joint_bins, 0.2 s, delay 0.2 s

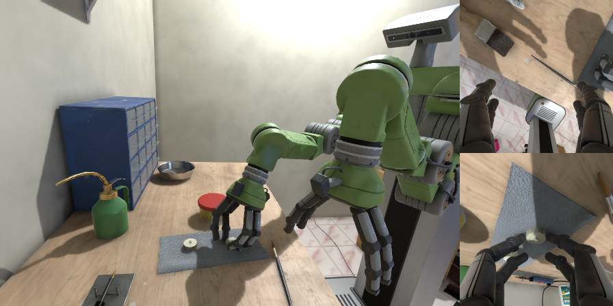R joints -39 66 12 24 154 87 65, 671 275 25, 38 30 -87, -63 78 0, 30, tips 18 -23 146, 18 23 146, -18 22 146, -18 -22 146. L joints 28 25 93 5 75 -164 165, 524 434 127, 8 4 -100, 46 -89 0, 126, tips 18 74 147, 18 -74 147, -18 -74 147, -18 74 147. Torso joints 575. Camera 739 729 376, -12 -95 -29, -99 11 5

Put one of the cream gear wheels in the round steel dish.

128 128 128 128 128 128 128 26 128 133 127 128 122 127 128 124 126 128 132 126 128 128 128 128 128 128 128 255 128 128 128 128 128 128 128 128 128 128 128 128 128
